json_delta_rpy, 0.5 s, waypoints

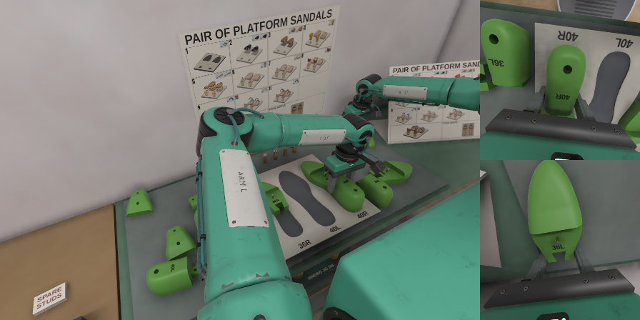R 720 -514 30, 19 0 -98, -1 100 0, 55. L 461 -215 50, 1 0 -100, 7 100 0, 54. Base. Camera 84 257 614, 73 -28 -62, -42 -90 -8

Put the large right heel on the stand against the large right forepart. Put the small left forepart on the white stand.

{"right": {"position": {"x": 0.2, "y": -0.4, "z": 0.1}, "rotation": {"roll": -0.3, "pitch": -0.1, "yaw": -0.4}, "grip": 0.41}, "left": {"position": {"x": -0.3, "y": -0.4, "z": -11.0}, "rotation": {"roll": -0.4, "pitch": 0.7, "yaw": 0.1}, "grip": 0.40}, "base": {"forward": -0.4, "left": -0.2, "turn_left": 0.0}}
